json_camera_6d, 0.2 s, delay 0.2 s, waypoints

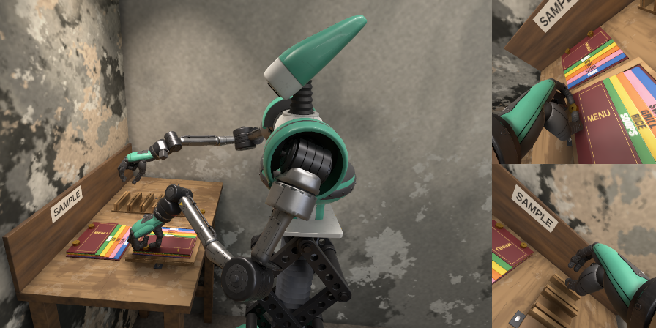R -443 59 1204, -39 88 28, -91 -32 -26, 21, tips 15 29 125, 24 65 125, 6 65 125, -10 40 66, -21 39 60. L -311 266 986, -6 94 34, 99 1 14, 7, tips 18 -31 106, 19 -61 108, 7 -44 72, -10 -40 64, -21 -40 58. Base. Camera 1500, 6 -94 -35
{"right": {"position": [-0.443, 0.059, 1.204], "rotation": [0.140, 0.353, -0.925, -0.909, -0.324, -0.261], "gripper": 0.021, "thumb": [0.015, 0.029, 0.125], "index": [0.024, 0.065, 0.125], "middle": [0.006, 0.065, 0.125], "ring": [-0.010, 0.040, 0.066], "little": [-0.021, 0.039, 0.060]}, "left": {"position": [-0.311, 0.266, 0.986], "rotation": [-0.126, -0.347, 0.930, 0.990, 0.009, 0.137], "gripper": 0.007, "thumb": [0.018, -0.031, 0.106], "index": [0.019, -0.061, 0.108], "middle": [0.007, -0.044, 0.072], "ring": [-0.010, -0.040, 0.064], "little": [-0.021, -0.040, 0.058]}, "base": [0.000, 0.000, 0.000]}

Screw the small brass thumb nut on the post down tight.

{"right": {"position": [-0.443, 0.058, 1.204], "rotation": [0.140, 0.353, -0.925, -0.910, -0.324, -0.261], "gripper": 0.022, "thumb": [0.015, 0.028, 0.124], "index": [0.024, 0.065, 0.125], "middle": [0.006, 0.065, 0.125], "ring": [-0.010, 0.040, 0.066], "little": [-0.021, 0.040, 0.059]}, "left": {"position": [-0.312, 0.268, 0.986], "rotation": [0.306, -0.317, 0.898, 0.950, 0.160, -0.267], "gripper": 0.000, "thumb": [0.019, -0.046, 0.099], "index": [0.021, -0.047, 0.100], "middle": [0.007, -0.044, 0.069], "ring": [-0.010, -0.040, 0.061], "little": [-0.020, -0.040, 0.056]}, "base": [0.000, 0.000, 0.000]}
